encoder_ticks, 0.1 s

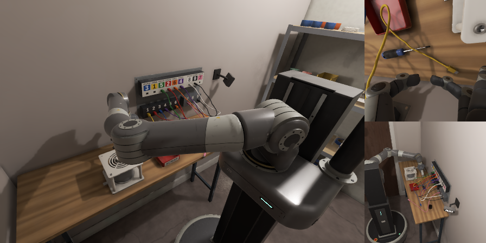R joints 25 97 -80 81 -78 -76 110, 231 -626 917, -31 -18 -94, 94 -21 -27, 21, tips 0 -23 158, 30 125 157, 0 21 160, -30 125 157. Torso joints 921. Base. Camera 516 160 1562, -52 -66 -55, -81 58 7
2332,3151,1135,2970,1155,1180,3297,21,0,-23,158,30,125,157,0,21,160,-30,125,157,921,0,0,2048

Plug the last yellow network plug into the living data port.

2307,3147,1149,3035,1253,1242,3093,22,0,-24,158,30,125,157,0,21,160,-30,126,156,922,0,0,2048
